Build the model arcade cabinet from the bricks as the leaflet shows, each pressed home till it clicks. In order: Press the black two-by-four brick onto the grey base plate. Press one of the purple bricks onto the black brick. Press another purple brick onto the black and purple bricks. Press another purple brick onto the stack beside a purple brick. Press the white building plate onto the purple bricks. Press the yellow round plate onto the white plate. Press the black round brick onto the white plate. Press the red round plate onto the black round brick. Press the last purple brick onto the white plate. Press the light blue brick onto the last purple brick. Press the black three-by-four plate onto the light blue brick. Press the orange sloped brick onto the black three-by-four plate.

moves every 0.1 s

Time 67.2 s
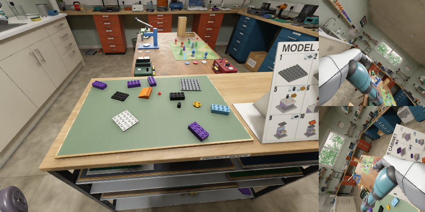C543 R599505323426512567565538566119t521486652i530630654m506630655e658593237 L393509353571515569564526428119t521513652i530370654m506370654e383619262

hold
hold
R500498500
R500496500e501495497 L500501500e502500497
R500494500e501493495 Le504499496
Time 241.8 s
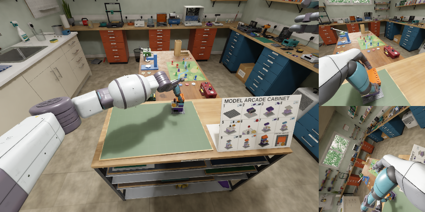C543 R597512352426512566565538566119t521486652i530630654m506630655e659593253 L534633417548588500499501400036t523480653i522403655m509444578e413582325

L500503500
L500505500
L500506500501500500500
L500509500
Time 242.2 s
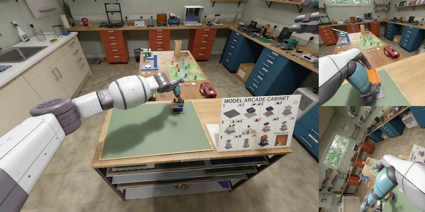C543 R597512353426512566565538566119t521486652i530630654m506630655e659594253 L534634418548587501499502400036t523480653i522403655m509444578e413583325

L500511500t502464491
hold
hold
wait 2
L500507501t500474495i503527495
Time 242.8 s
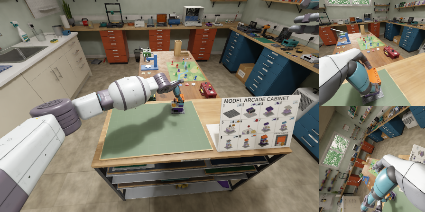C543 R597512353426512566565538566119t521486652i530630654m506630655e659594254 L534634418549587501499502400036t524480653i523403655m509444578e413583325

L500504501t500491499i501509499
L499502501t500501500i499500500
L499500500500500500500i500499500
hold
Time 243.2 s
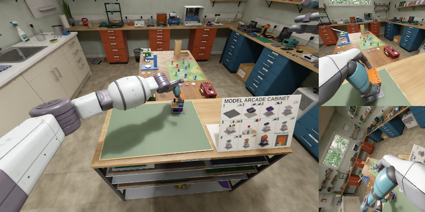C543 R597512352426512566565538566119t521486652i530630654m506630655e659593253 L534634417549587501499502400039t524482653i522401655m509444578e412583324

L500498500t499500500i500499500
L500493500t500502500i500498500
L500489500t497494500i499505500m499502514
L500490501500499501500t499481498i501518498m499502511e500491503
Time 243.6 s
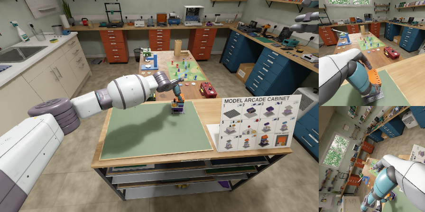C543 R597512352426512566565538566119t521486652i530630654m506630655e659593253 L534632417549587501499502400041t524483653i523400655m509444579e412582324

L500494501500498502500t500469494i503530494m500500505
L500498501500498502500t499503500i499499500m500499505
L500501500t498510502i498492502
Lt498511503i498491503
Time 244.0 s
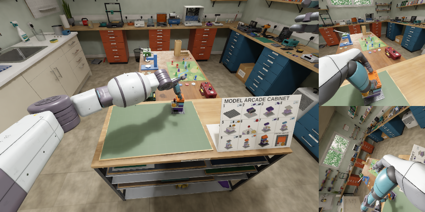C543 R597512352426512566565538566119t521486652i530630654m506630655e659593253 L534629417547588502501502400016t522467652i523416653m509446590e412580325

L500501500i500501500m500500501
Lt501485497i502514497m500500497
Lt500496500i500502500m500499500
Lt500496500i500502501m500500501
